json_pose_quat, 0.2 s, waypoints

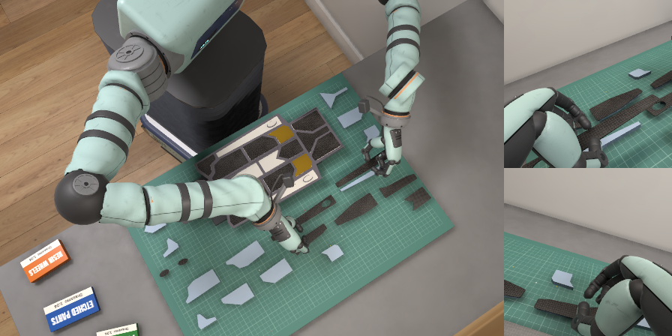R 600 -259 65, 27 42 -86, 86 -52 1, 1, tips 15 29 90, 15 49 92, 5 36 62. L 626 -37 64, -18 -47 -87, -92 38 -1, 7, tips 15 -24 91, 15 -51 92, 5 -37 54. Base. Camera 584 -419 1016, -17 21 -96, 78 62 0
{"right": {"position": [0.600, -0.259, 0.065], "rotation": [0.123, -0.840, -0.476, -0.229], "gripper": 0.001, "thumb": [0.015, 0.029, 0.090], "index": [0.015, 0.049, 0.092], "middle": [0.005, 0.036, 0.062]}, "left": {"position": [0.626, -0.037, 0.064], "rotation": [0.213, 0.535, -0.804, 0.148], "gripper": 0.007, "thumb": [0.015, -0.024, 0.091], "index": [0.015, -0.051, 0.092], "middle": [0.005, -0.037, 0.054]}, "base": [0.000, 0.000, 0.000]}

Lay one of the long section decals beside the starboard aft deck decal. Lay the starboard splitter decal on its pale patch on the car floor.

{"right": {"position": [0.599, -0.259, 0.066], "rotation": [0.123, -0.840, -0.477, -0.230], "thumb": [0.014, 0.029, 0.090], "middle": [0.005, 0.037, 0.062]}, "left": {"position": [0.625, -0.037, 0.065], "rotation": [0.212, 0.534, -0.805, 0.151], "gripper": 0.000, "thumb": [0.015, -0.026, 0.089], "index": [0.016, -0.047, 0.090], "middle": [0.006, -0.037, 0.054]}}
